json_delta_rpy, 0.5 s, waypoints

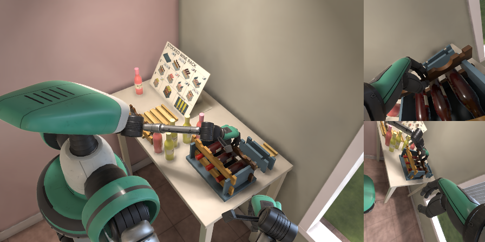R 327 -391 318, 1 0 -100, 71 70 1, 25, tips 15 27 124, 24 67 125, 6 67 125, -10 40 66, -22 39 59. L 592 -44 138, 22 0 -98, -98 0 -22, 6, tips 15 -37 124, 23 -58 125, 6 -58 125, -10 -40 59, -20 -38 54. Base. Camera -63 -580 1093, 41 58 -70, 82 -58 1

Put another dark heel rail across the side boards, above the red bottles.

{"right": {"position": {"x": -0.2, "y": -0.9, "z": -0.7}, "rotation": {"roll": 0.1, "pitch": 0.1, "yaw": 0.3}, "thumb": {"thumb_x": 0.1, "thumb_y": -0.7, "thumb_z": 0.3}, "index": {"index_x": -0.9, "index_y": -1.3, "index_z": -0.6}, "middle": {"middle_x": 0.0, "middle_y": -0.1, "middle_z": 0.0}, "ring": {"ring_x": 0.1, "ring_y": -0.1, "ring_z": -0.5}, "little": {"little_x": 0.6, "little_y": 0.2, "little_z": -1.0}}, "left": {"position": {"x": 0.4, "y": -0.5, "z": -3.5}, "rotation": {"roll": -0.9, "pitch": 3.1, "yaw": 0.0}, "grip": 0.00, "thumb": {"thumb_x": 3.1, "thumb_y": -24.2, "thumb_z": -10.6}, "index": {"index_x": -2.1, "index_y": 11.9, "index_z": -4.7}, "middle": {"middle_x": -0.6, "middle_y": 11.7, "middle_z": -5.8}, "ring": {"ring_x": -0.2, "ring_y": -0.3, "ring_z": -0.4}, "little": {"little_x": 0.6, "little_y": 0.2, "little_z": 0.1}}}
